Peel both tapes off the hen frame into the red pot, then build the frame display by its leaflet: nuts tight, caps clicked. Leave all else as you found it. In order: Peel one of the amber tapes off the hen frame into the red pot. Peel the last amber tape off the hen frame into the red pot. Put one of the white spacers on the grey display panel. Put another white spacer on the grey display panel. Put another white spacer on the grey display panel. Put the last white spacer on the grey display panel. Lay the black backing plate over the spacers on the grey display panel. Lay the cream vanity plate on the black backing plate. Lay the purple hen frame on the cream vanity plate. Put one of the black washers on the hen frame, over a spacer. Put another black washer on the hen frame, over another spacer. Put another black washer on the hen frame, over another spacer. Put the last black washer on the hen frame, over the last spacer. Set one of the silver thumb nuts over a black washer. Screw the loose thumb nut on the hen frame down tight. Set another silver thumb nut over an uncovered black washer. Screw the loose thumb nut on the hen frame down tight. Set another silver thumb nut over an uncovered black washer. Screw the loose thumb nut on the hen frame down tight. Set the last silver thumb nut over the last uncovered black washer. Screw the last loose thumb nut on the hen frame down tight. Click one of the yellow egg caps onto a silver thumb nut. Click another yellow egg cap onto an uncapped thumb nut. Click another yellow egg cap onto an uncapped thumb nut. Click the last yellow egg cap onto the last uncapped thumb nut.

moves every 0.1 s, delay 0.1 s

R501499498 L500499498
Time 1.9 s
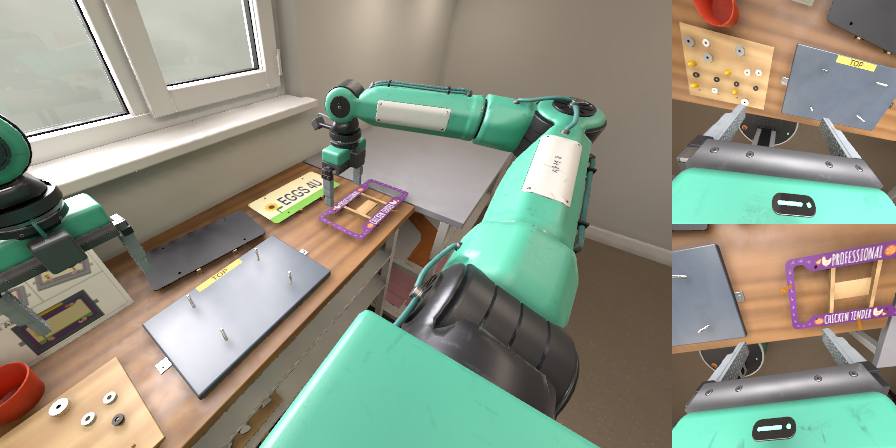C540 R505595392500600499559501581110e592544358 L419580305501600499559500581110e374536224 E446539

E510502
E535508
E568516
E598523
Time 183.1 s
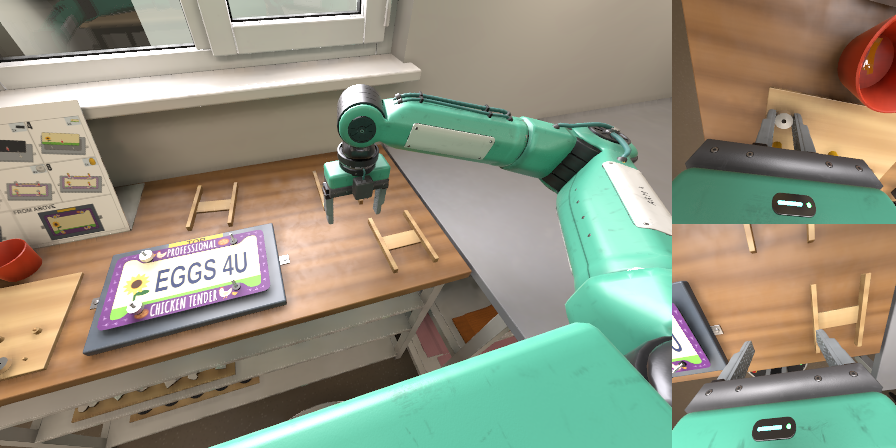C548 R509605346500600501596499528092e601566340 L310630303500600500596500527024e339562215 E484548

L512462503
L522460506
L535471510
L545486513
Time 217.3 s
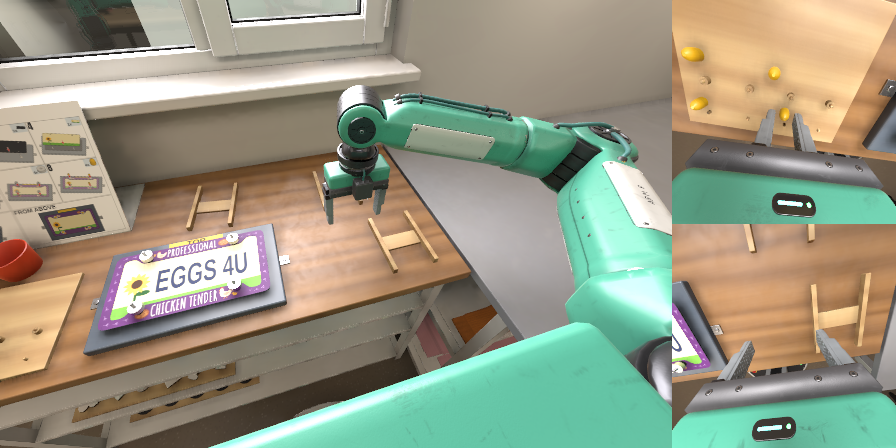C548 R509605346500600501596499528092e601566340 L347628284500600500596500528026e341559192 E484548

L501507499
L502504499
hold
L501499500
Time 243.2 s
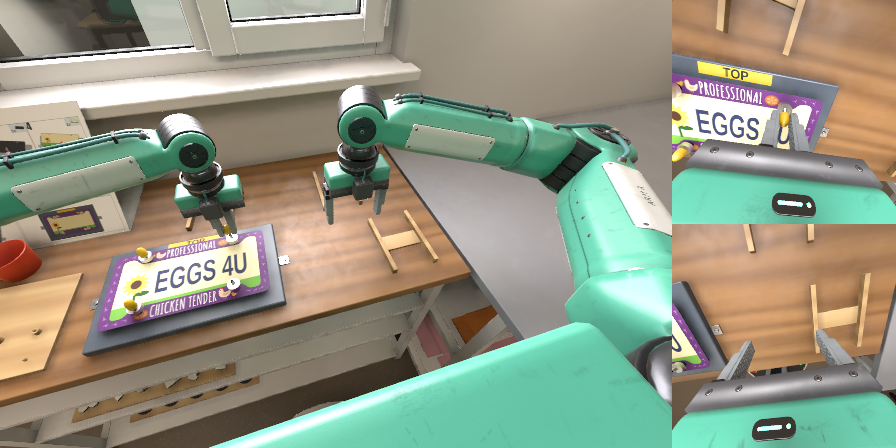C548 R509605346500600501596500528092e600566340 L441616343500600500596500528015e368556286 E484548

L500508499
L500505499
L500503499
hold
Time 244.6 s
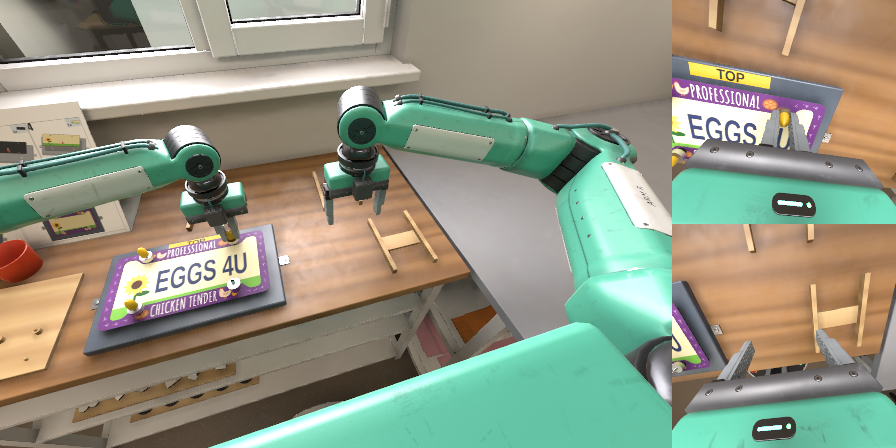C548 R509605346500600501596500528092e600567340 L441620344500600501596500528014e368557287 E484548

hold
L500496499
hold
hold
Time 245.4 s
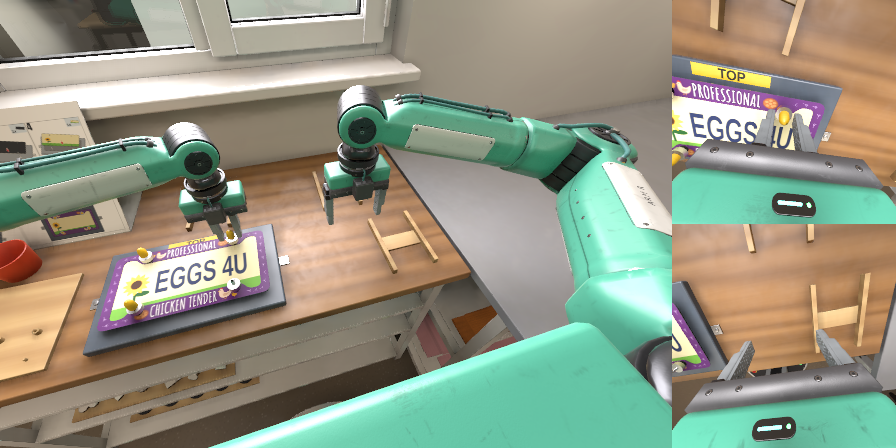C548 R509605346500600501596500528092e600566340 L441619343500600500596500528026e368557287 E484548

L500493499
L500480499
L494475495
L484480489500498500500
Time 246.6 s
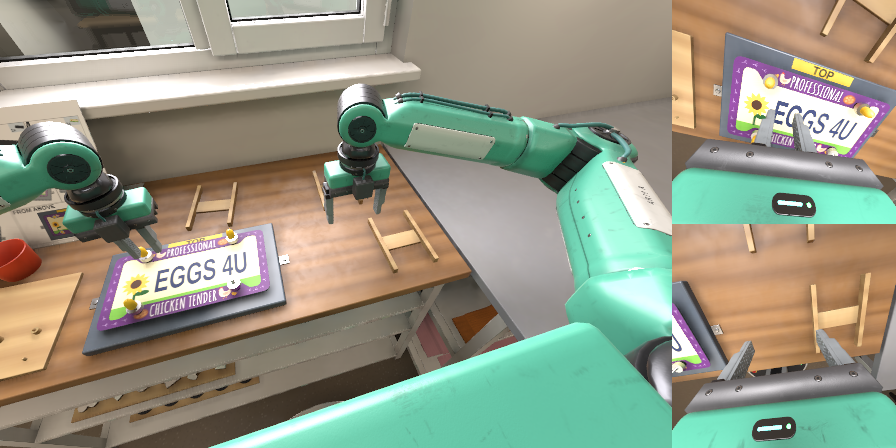C548 R509605346500600501596500528092e601566340 L404609322500600500592500540026e345554250 E484548

L455500473500496500500e486501454
L455500473500496500500e489500454
L455499474500495501500
L455498474499495501500
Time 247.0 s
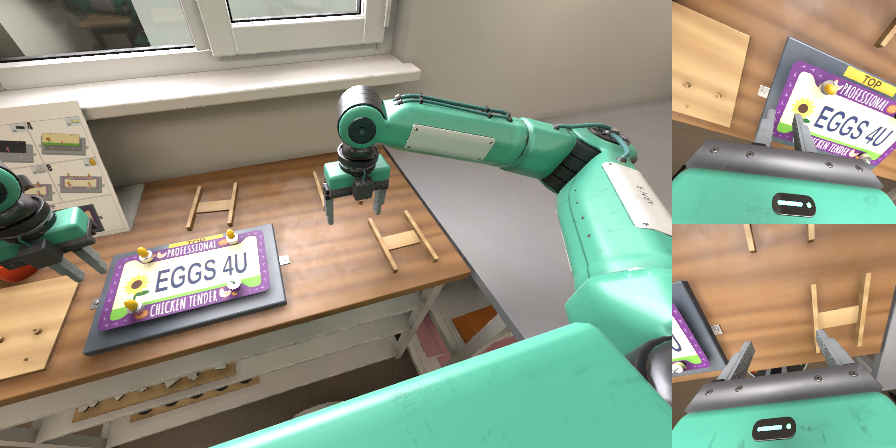C548 R509605346500600501596499528092e601566340 L384610311500600501589499546026e339554229 E484548

L455500474499495500500
L455500474500495500500
L455499474500496500500
L455498474500496501500
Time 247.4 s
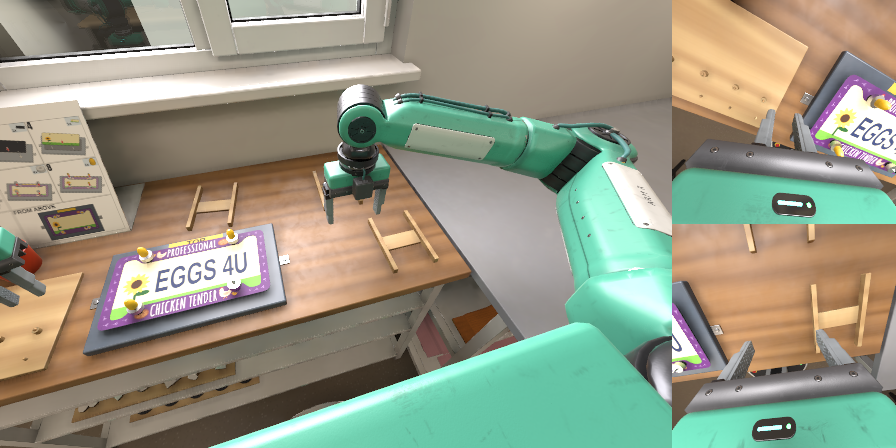C548 R509605346500600501596499528092e601566340 L363610300501600500585499552026e339557210 E484548

L456499474500495501500
L455499474500495500500
L455499474500495500500
L455499474500495501500
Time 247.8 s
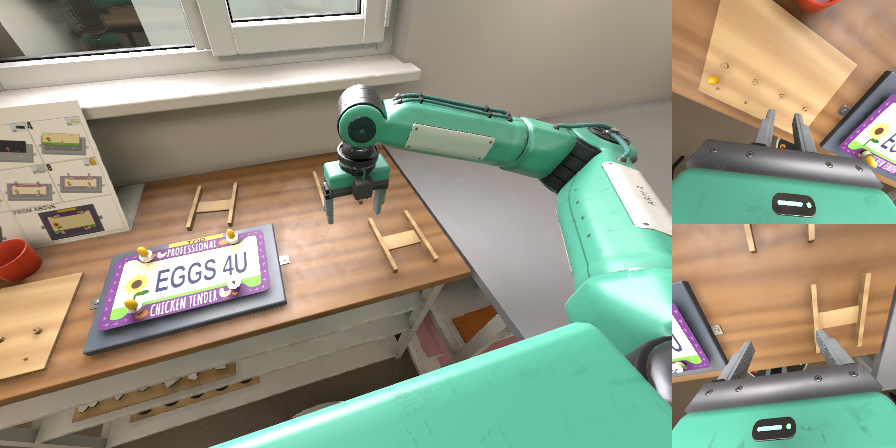C548 R509605346500600501596499528092e601566340 L343610288501600500581499559026e341558195 E484548

L455499474500496501500
L456499474499496501500
L460506476499495501500
L467517481500496500500
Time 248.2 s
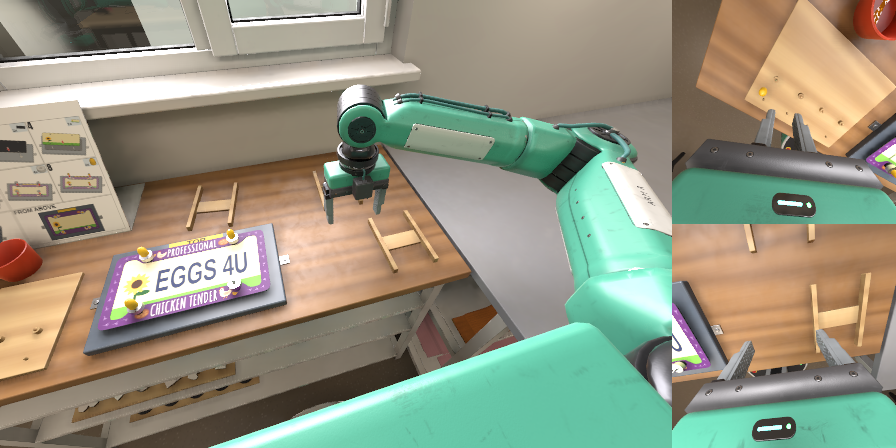C548 R509605346500600501596499528092e601566340 L323611277500600500577500564026e343558187 E484548

L478524487
L491525494
L499519499
L501511500
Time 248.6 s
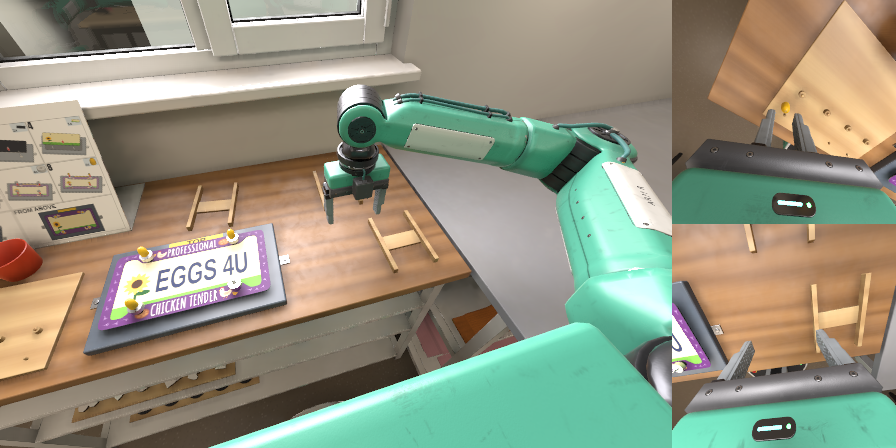C548 R509605346500600501596499528092e601566340 L317622274501600500576500565026e343558185 E484548

L501505499
hold
hold
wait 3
L503498500
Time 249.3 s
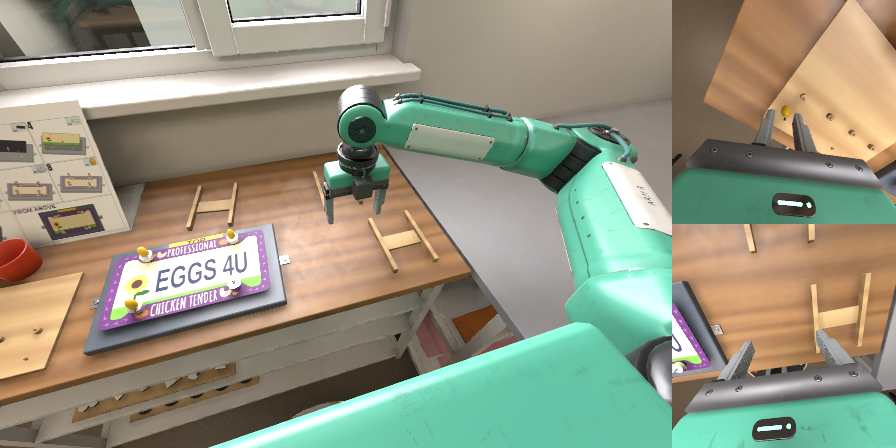C548 R509605346500600501596499528092e601566340 L317623274501600500576500565026e343558185 E484548

hold
hold
hold
L501506500
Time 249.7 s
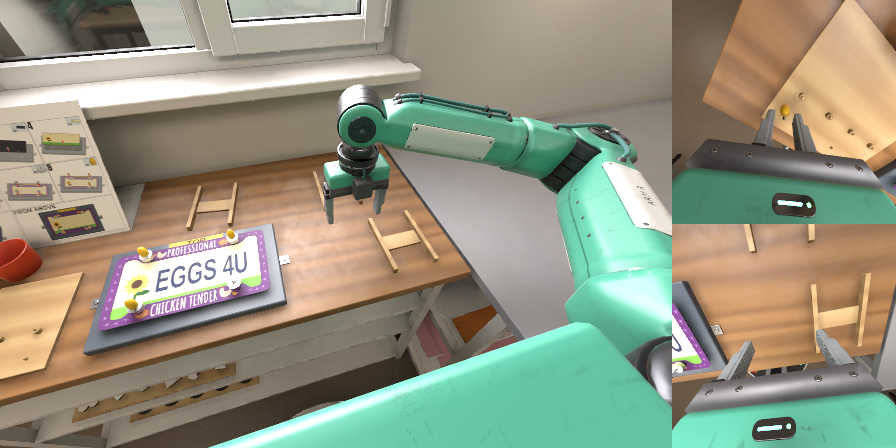C548 R509605346500600501596499528092e601566340 L317623274501600500576500565026e343558185 E484548

L501513500500499501500
L502514500
L502511499
L501507499
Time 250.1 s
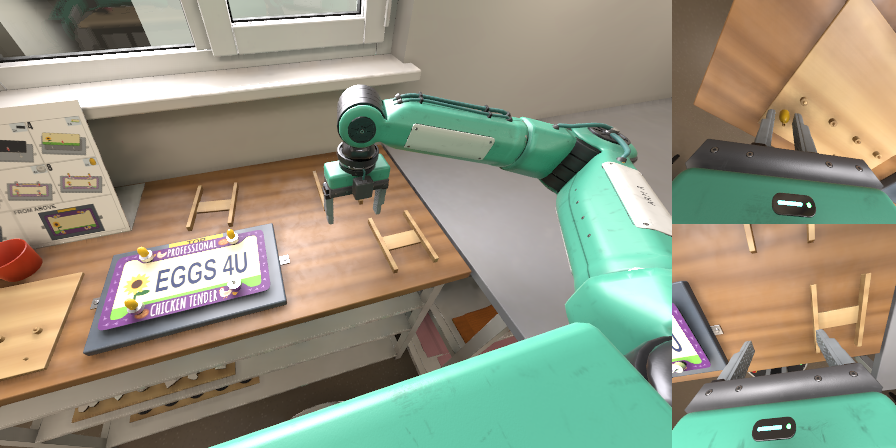C548 R509605346500600501596499528092e601566340 L318629274500600499575500566026e343558186 E484548

L501504500
hold
hold
hold
L501499499501500500481
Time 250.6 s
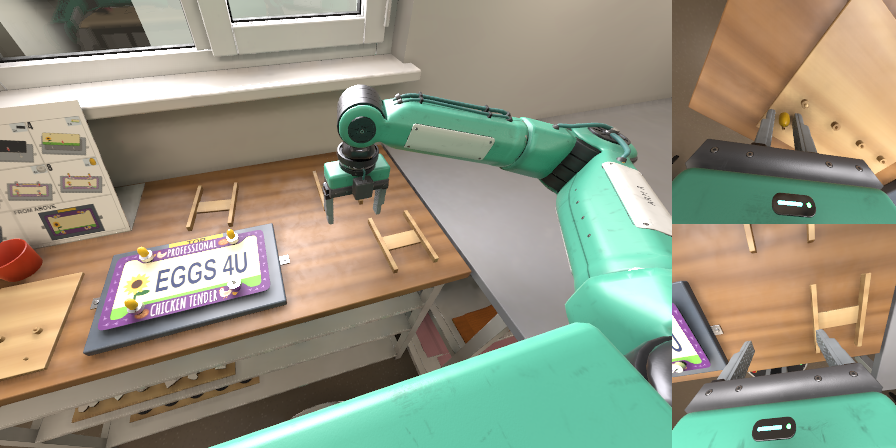C548 R509605346500600501596499528092e601566340 L318630274500600500575500566026e343558186 E484548

hold
hold
L501499500
L501491500500501500500
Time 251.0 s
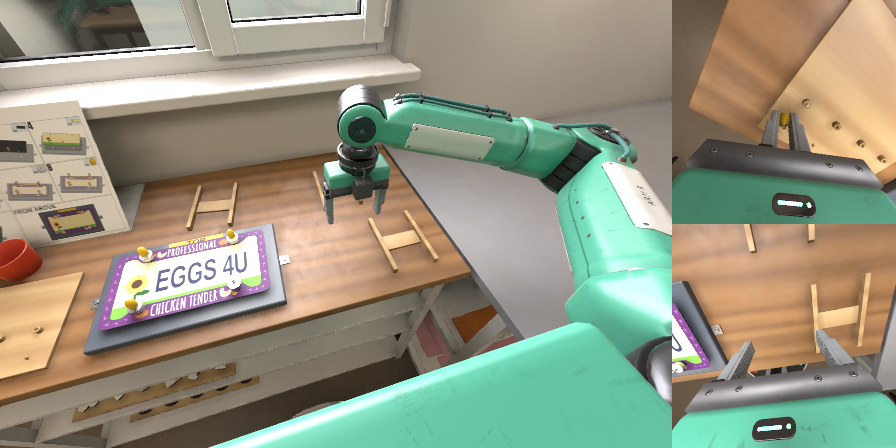C548 R509605346500600501596499528092e601566340 L318630274500600500575500566014e343558186 E484548

L501478500500502500500
L505464500500503500500
L512455502500504500500
L524459506500505500500
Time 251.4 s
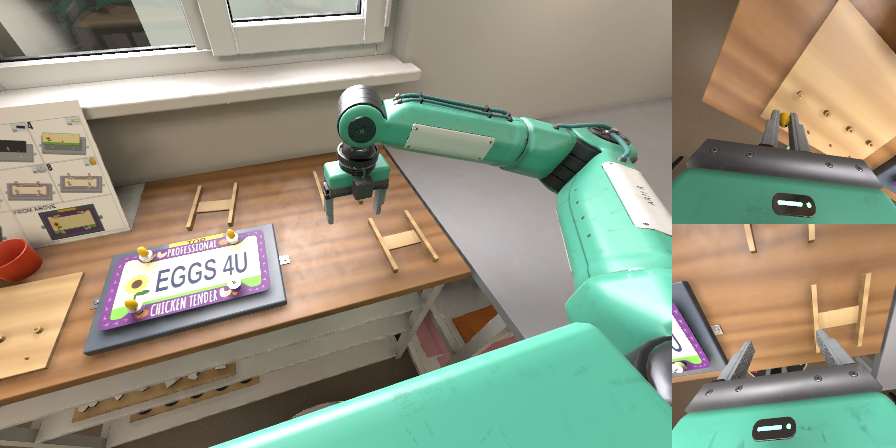C548 R509605346500600501596499528092e601566340 L320616275500600501578500562014e344558185 E484548

L538475510499505500500
L548488514499505500500
L552495515500504500500
L552498515500504500500
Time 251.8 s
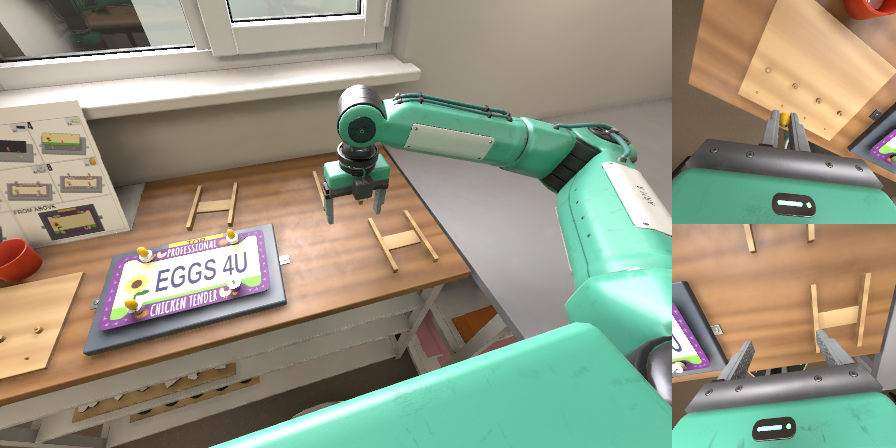C548 R509605346500600501596499528092e601566340 L336610280499600500582501557014e343557187 E484548

L552499515500504499500
L552499516500504499500
Re499500501 L553499516500505500500e494497528
Re499500501 L552499515500505500500e495495531
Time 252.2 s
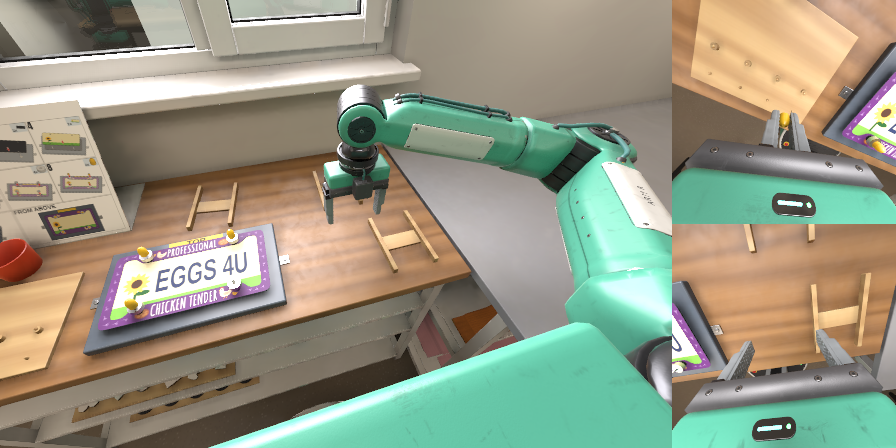C548 R509605346501600501596499528092e601566340 L359610287499600500585501552014e341558195 E484548

L553498516501504499500
L553499516500504499500
L552500515500504500500
L552499515500504500500
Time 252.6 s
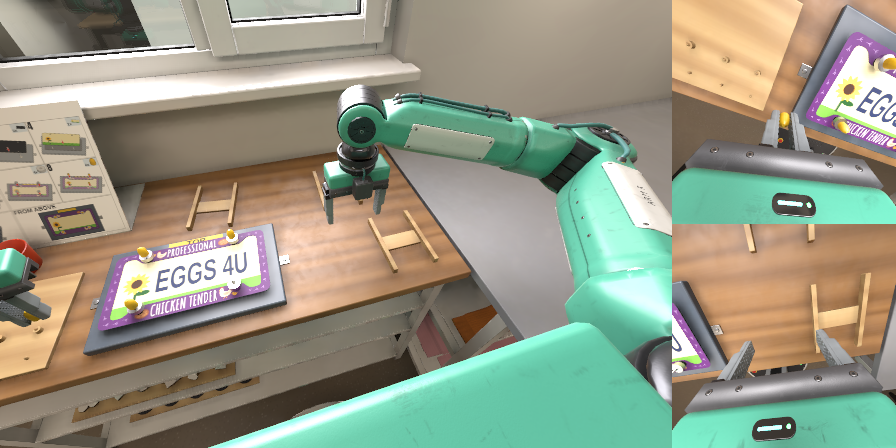C548 R509605346500600501596499528092e601566340 L384610295499600500589501545014e339556214 E484548

L552499515500504499500e503495550
L552499515500505499500e505494551
L552499515500505500500e510495556
L552499515500504500500e513495556
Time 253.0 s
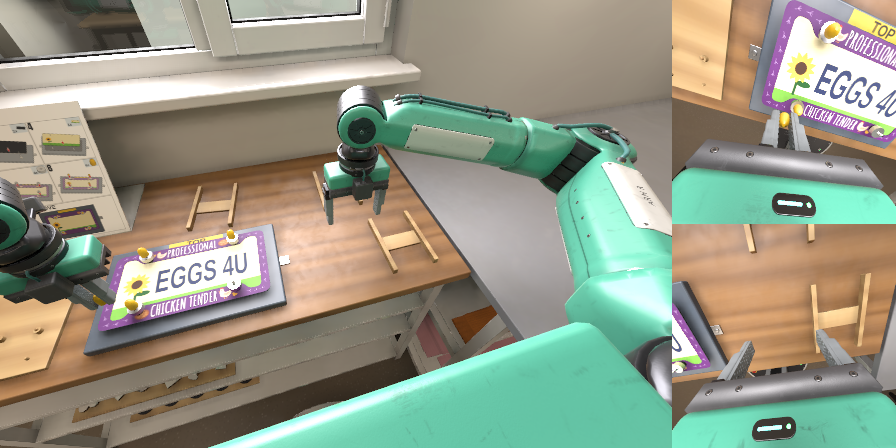C548 R509605346500600501596499528092e601566340 L407610302499600500592501539014e341554238 E484548

L552499515501504499500
L552498515501504499500
L552499515500504500500
L551500515500504500500
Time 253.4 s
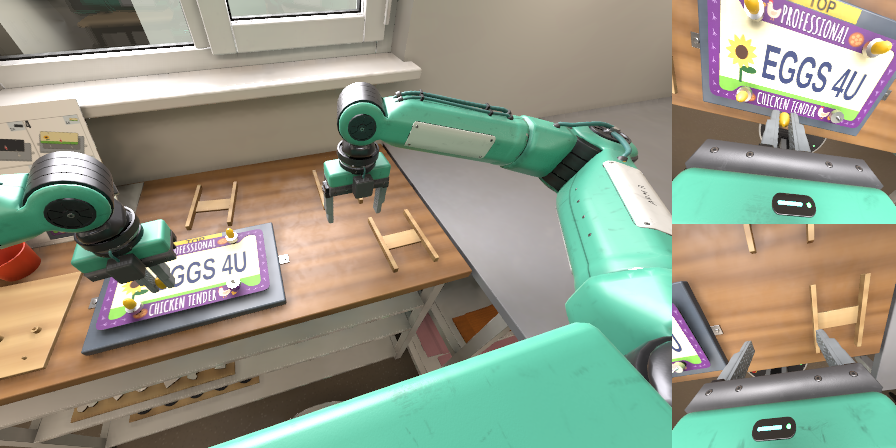C548 R509604346500600501596499528092e600566340 L430609309499600500594501534014e350551262 E484548

L552501515500505500500
L544505513500504500500
L529511508e519503526
L514513504501501499500
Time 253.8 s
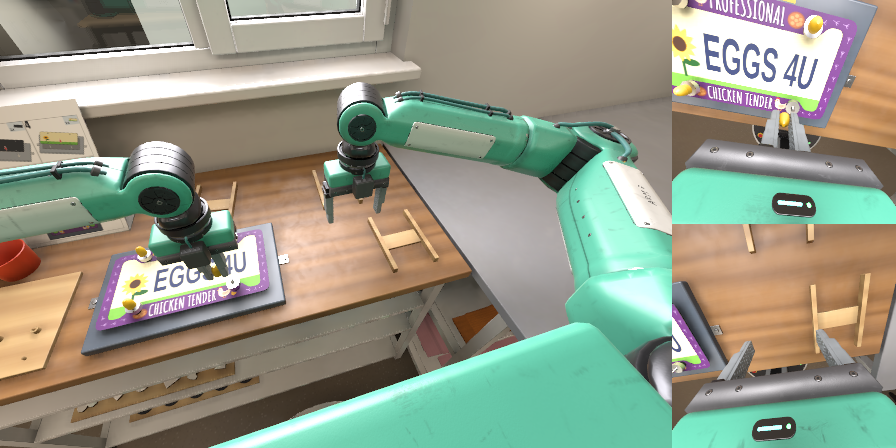C549 R509604346500600500596500528092e600566340 L448612314499600499596501529014e363552280 E484548

L505510500
L500506499
hold
hold
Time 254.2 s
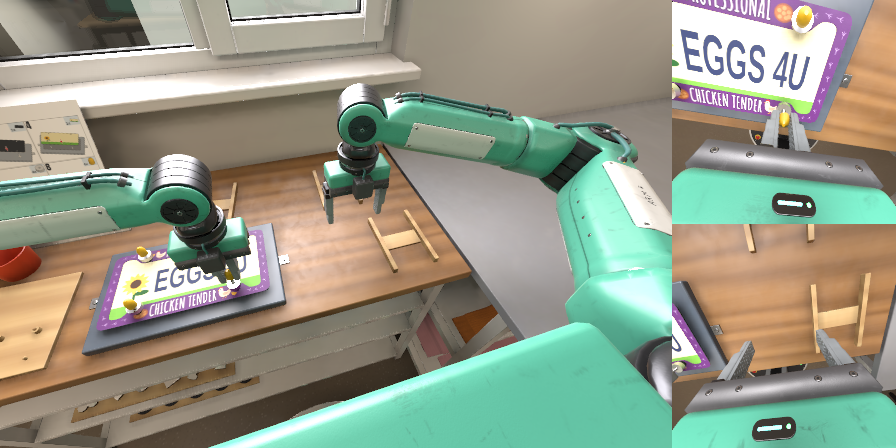C548 R509605346500600501596499528092e600566340 L450615315500600500596500528014e364554282 E484548

L500499499
hold
hold
hold
L499500499
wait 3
L500504498
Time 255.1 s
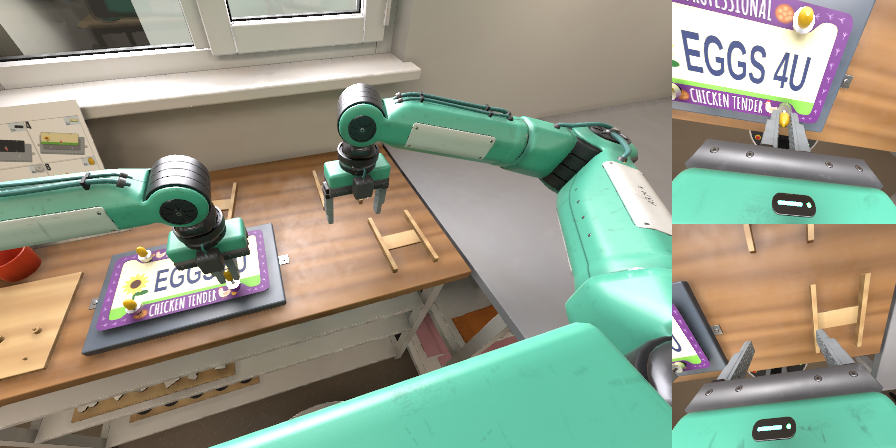C548 R509605346500600501596500528092e600566340 L450615315500600500596500528014e363554281 E484548

L500508498
L500508498
L501506499
hold
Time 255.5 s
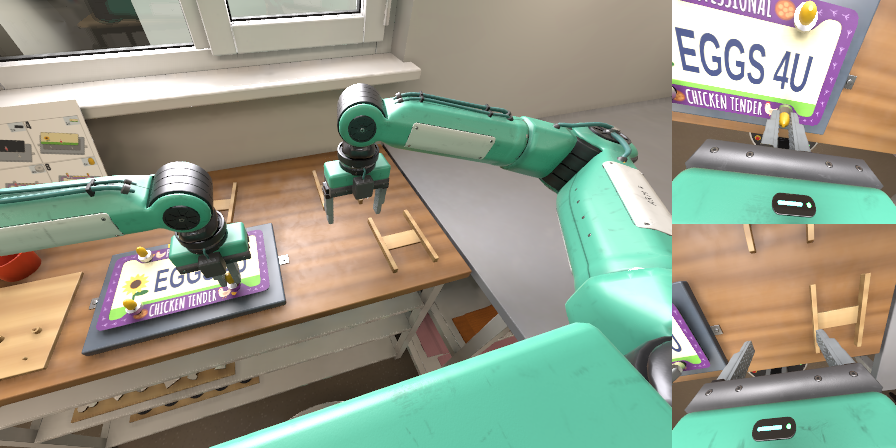C548 R509605346500600501596500528092e600566340 L450618314500600500596500528014e363556282 E484548

L500500499
hold
hold
L500502499
L500505499
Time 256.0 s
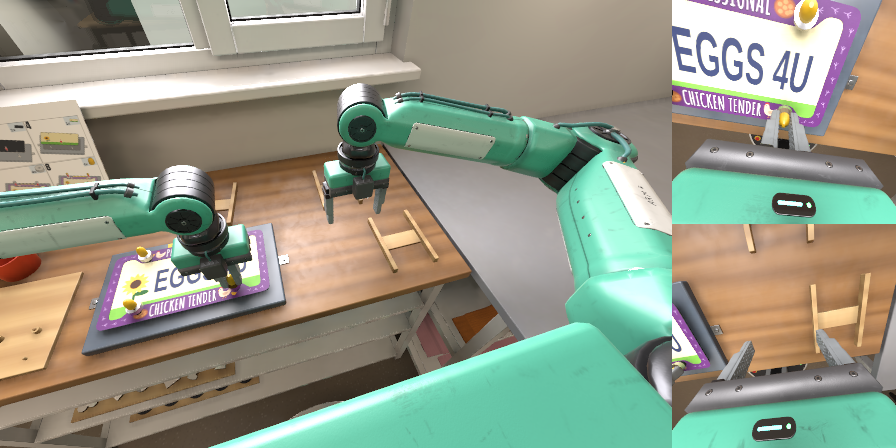C548 R509605346500600501596500528092e600566340 L450619314500600500596500528014e363556282 E484548

L500506499
L500506499
hold
hold
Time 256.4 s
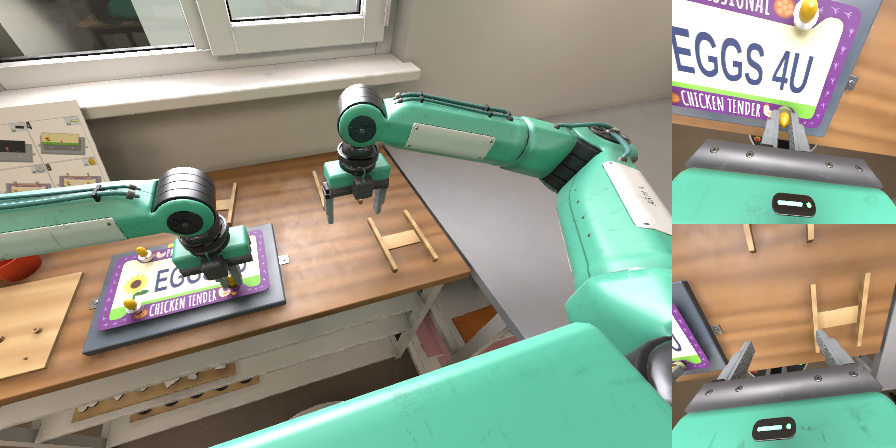C548 R509605346500600501596500528092e600566340 L450620315500600501596500528014e363557282 E484548

L499502499
L499497498
hold
L500496498
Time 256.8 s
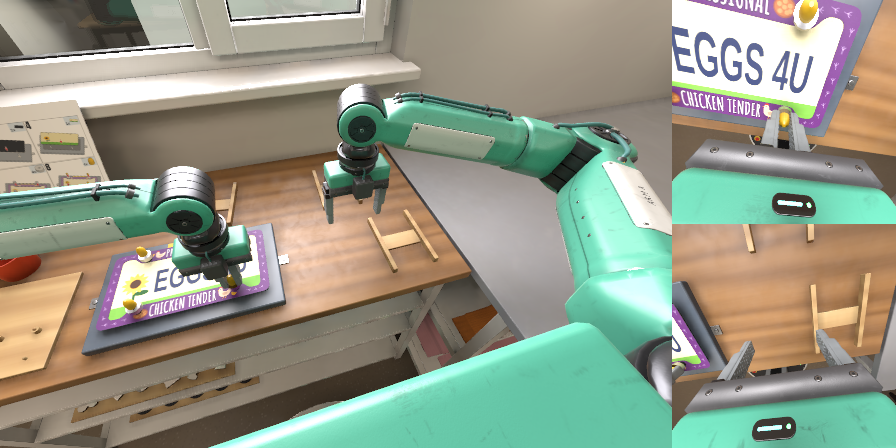C549 R509605346500600500596500528092e600566340 L450619314500600500596500528014e363556281 E484548

hold
hold
L500496499500500500510
hold
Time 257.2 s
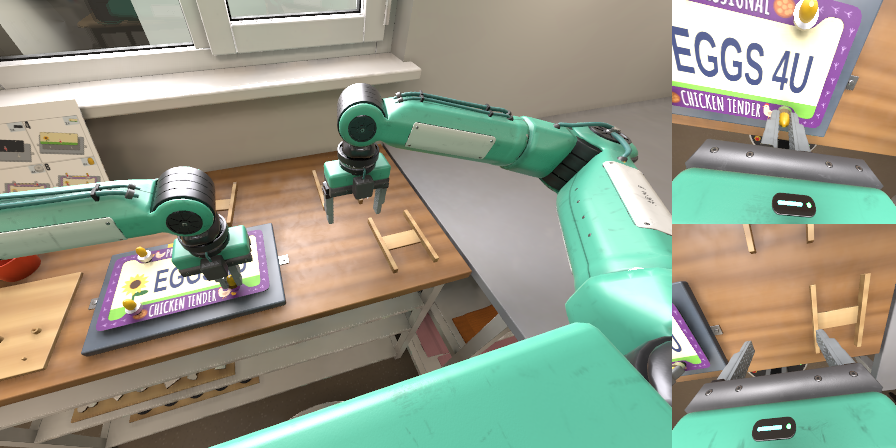C549 R509604346500600501596500528092e600566340 L450619314500600500596500528025e364556281 E484548

hold
hold
L500498499
L500489499
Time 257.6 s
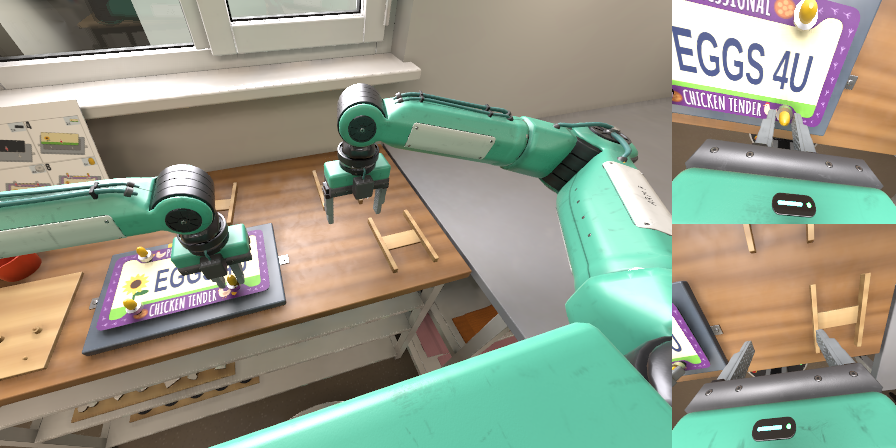C548 R509605346500600501596500528092e600566340 L450618314500600500596500528024e363556282 E484548

L498478498
L490472497
L479472496
L468475495e481487473
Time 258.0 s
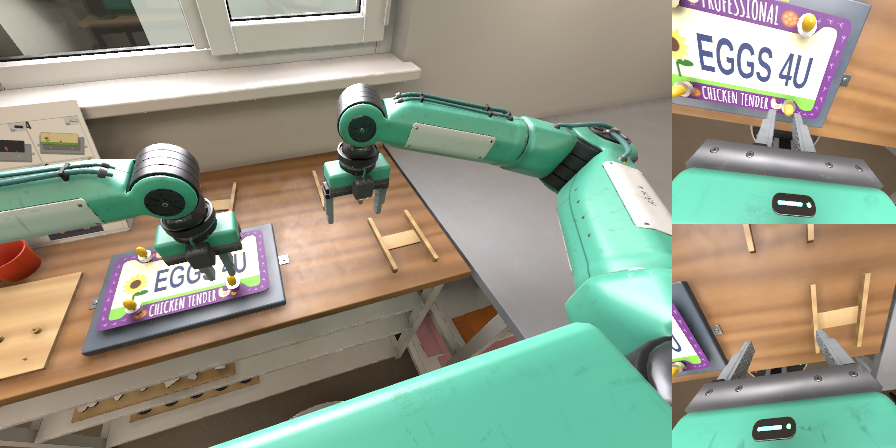C548 R509605346500600501596500528092e600566340 L445608314500600500596500528024e360551277 E484548

L461477495e477489466
L458479494e476493462
L458480494
L460480495
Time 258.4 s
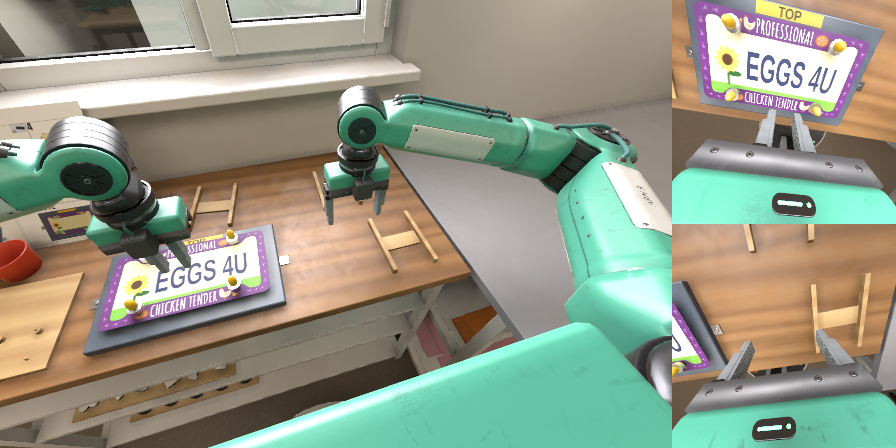C548 R509605346500600501596500528092e601567340 L427599312500600500596500528024e350548261 E484548

L462481495
L471485496500501500500
L481490497
L489494498
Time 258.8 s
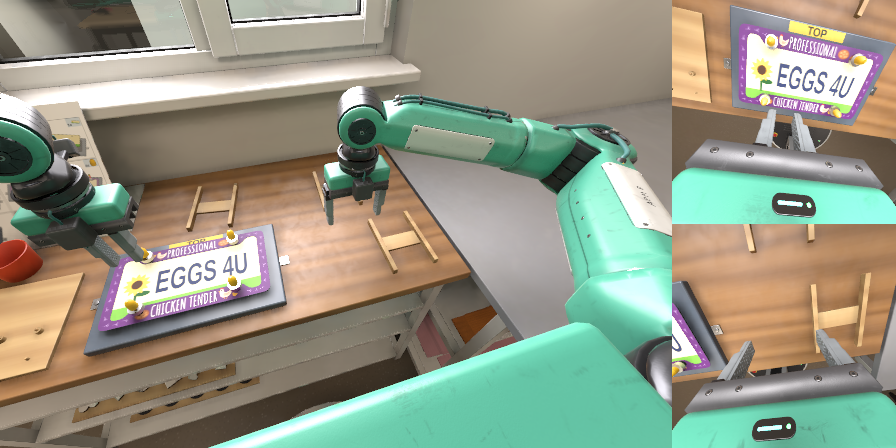C548 R509605346500600501596499528092e601567340 L414593311501600500596499527024e345548249 E484548

L495496499
L498497499
hold
hold
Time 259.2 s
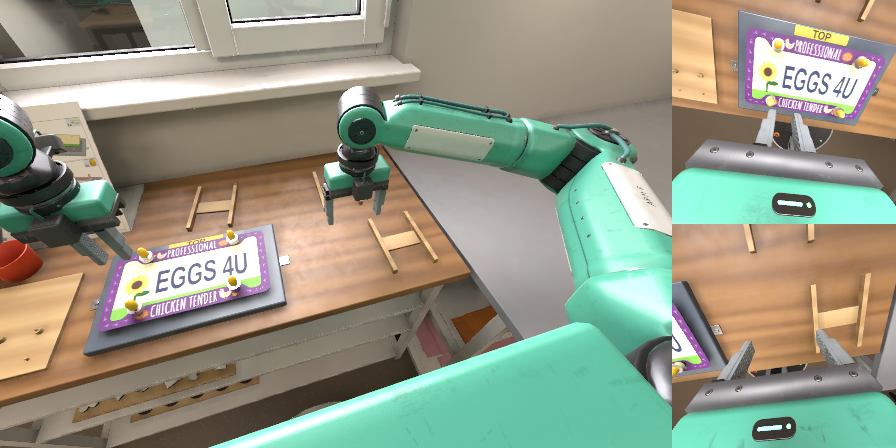C548 R509605346500600501596499528092e601566340 L412592310500600500596500527024e344548248 E484548

hold
hold
hold
L502500499
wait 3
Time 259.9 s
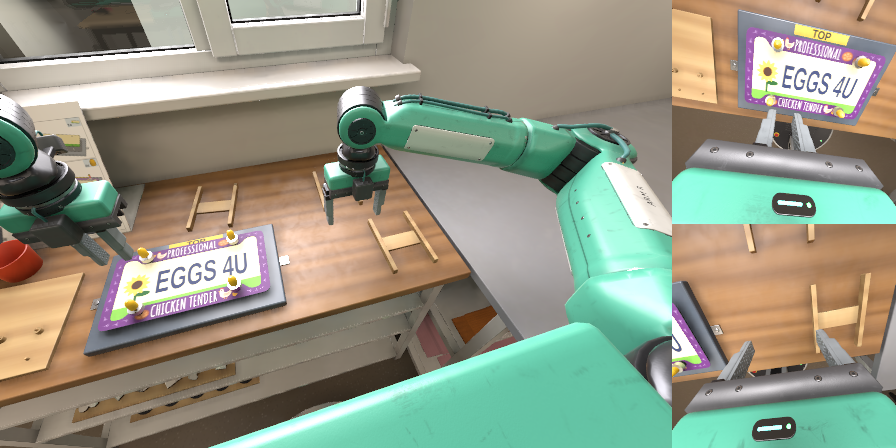C548 R509605346500600501596499528092e601566340 L412592310500600500596500527024e344548248 E484548

hold
hold
hold
hold
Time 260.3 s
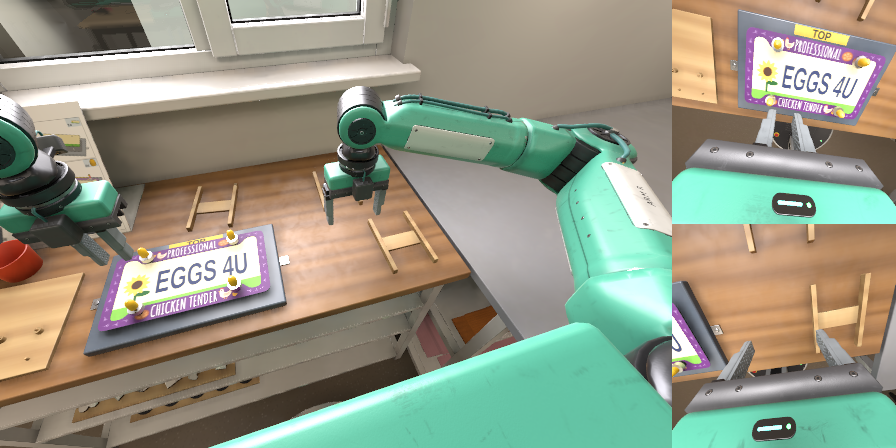C548 R509605346500600501596499528092e601566340 L412592310500600500596500527024e344548248 E484548

hold
hold
hold
hold
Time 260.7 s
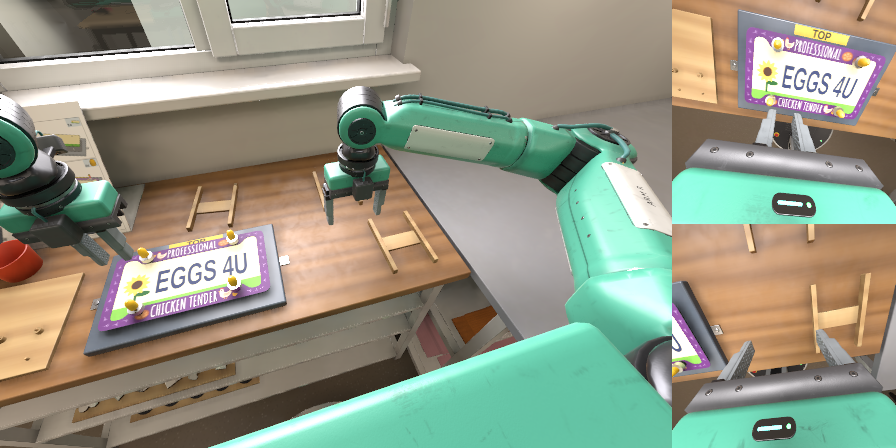C548 R509605346500600501596499528092e601566340 L412592310500600500596500527024e344548248 E484548

done
